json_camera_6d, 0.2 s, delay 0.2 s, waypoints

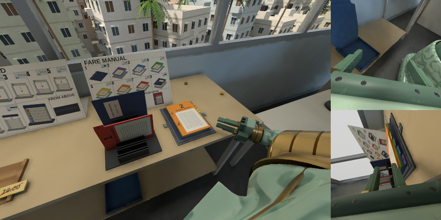R 246 57 572, -84 -29 46, 12 72 69, 29. L -356 515 457, 55 -12 83, 78 42 -46, 110. Base. Head -37 43. Camera 1304, 0 -73 -69
{"right": {"position": [0.246, 0.057, 0.572], "rotation": [0.528, -0.632, 0.568, 0.122, 0.718, 0.685], "gripper": 0.029}, "left": {"position": [-0.356, 0.515, 0.457], "rotation": [0.289, -0.901, -0.322, 0.784, 0.416, -0.461], "gripper": 0.110}, "base": [0.000, 0.000, 0.000], "head": [-0.651, 0.758]}

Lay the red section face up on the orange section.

{"right": {"position": [0.234, 0.020, 0.530], "rotation": [0.305, -0.859, 0.411, 0.192, 0.478, 0.857], "gripper": 0.029}, "left": {"position": [-0.356, 0.515, 0.457], "rotation": [0.289, -0.901, -0.322, 0.784, 0.416, -0.461], "gripper": 0.110}, "base": [0.000, 0.000, 0.000], "head": [-0.651, 0.758]}
